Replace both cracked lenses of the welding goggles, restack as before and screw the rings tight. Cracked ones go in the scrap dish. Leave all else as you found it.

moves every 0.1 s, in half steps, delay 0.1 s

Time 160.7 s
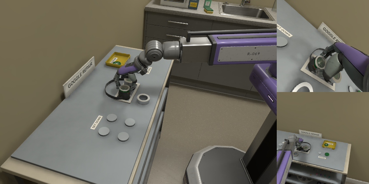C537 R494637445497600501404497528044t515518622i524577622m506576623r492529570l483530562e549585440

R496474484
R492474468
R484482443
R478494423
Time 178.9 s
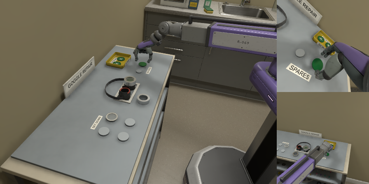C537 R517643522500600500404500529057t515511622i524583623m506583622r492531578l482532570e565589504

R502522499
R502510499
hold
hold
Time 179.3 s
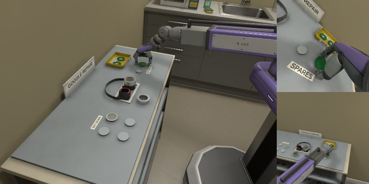C537 R517648522500600500404500529057t515511622i524583623m506583622r492531578l482532570e565593504

Rt500502500i500496500m500497500
Rt500506500i500493500m500493500
Rt500509500i500490500m500490500
Rt500509500i500495500m500496500
Rt500499500i500495500
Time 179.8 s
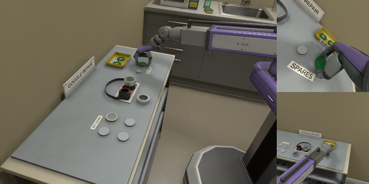C537 R517648522500600500404500529046t515516622i524577623m506578623r492531578l482532570e565594504

Rt501501500i500499500m500499500r500500499
Rt501502499i500498499m500497499r500499496l501499497
Rt501506499i500497500m500496500
Rt500506499r500499496l502499496
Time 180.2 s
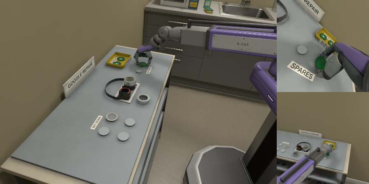C537 R517648522500600500404500529045t515516622i524576623m506577623r492531577l482532569e565593504

Rr500499496l501499496
Rt500506499i499496499m500496499r500499496
Rr500499496l501500497
Rr500499496
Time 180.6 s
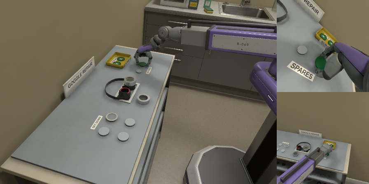C537 R517648522500600500404500529044t515516622i524575623m506576623r492530572l483531564e565593504

R500496500
R500490500
R501478497
R498462488
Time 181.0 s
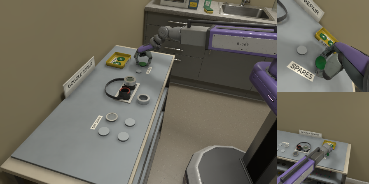C537 R517647522500600500404500529044t515516622i524575622m506575623r492529570l483531562e565593504

R493450474
R485452449
R478464423
R470472400
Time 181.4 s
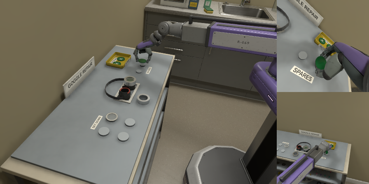C537 R516640518500600500404500529044t515516622i524575622m506575623r492529570l483531562e564587500

R467478386
R466480383498500501500
R466480378
R465482381
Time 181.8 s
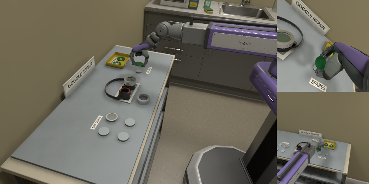C537 R510635497500600500404500529044t515516622i524575622m506575623r492529570l483531562e560583483

R464486379
R464492379
R466496378
R466498380
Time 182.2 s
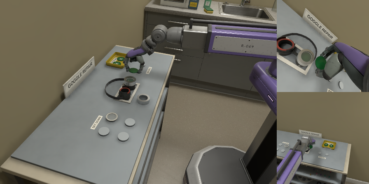C537 R503633475500600500404500529044t515516622i524575622m506575623r492529570l483531562e555581464

R468498388
R473498406
R478498428
R485498449
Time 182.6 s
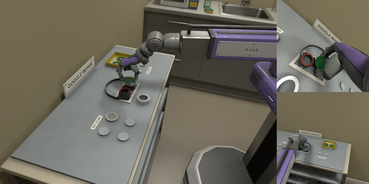C537 R496633453500600500404500529044t515516622i524575622m506575623r492529570l483531562e549581447

R490498464
R496498479
R499498489
hold
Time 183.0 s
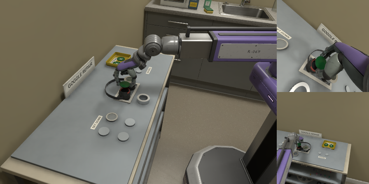C537 R494633445500600500404500529044t515516622i524575622m506575623r492529570l483531562e547581440

hold
hold
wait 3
R502498504
hold
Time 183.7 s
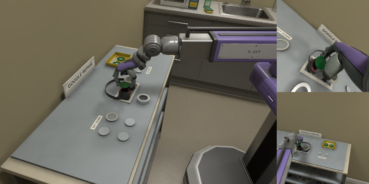C537 R494633445500600500404500529044t515516622i524575622m506575623r492529570l483531562e547581440

hold
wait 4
R503508501497500499500
R504518500496500500500
R504522500494500501500
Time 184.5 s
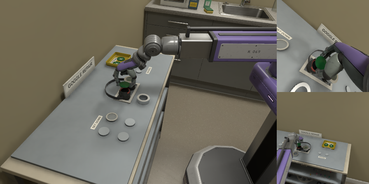C537 R494633445500600499404500529044t515516622i524575622m506575623r492529570l483531562e547581440

R503518501492500502500t500506499i500498500r500500498l501500500
R501512502492500502500
R501510502490500503500
R503506501
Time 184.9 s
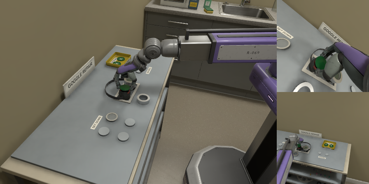C537 R494637445499600495404501529044t515516622i524575623m506576623r492529569l483531561e547584442

R503506501
hold
R502500504
R503498505
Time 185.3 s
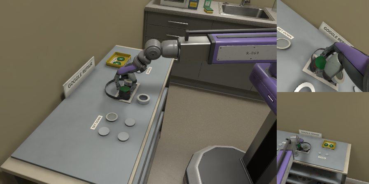C537 R494638445498600492404501529044t515516622i524575623m506576623r492529569l483531561e548586443

hold
R502500504502500499500
R501502502505500497500
R502502499510500497500
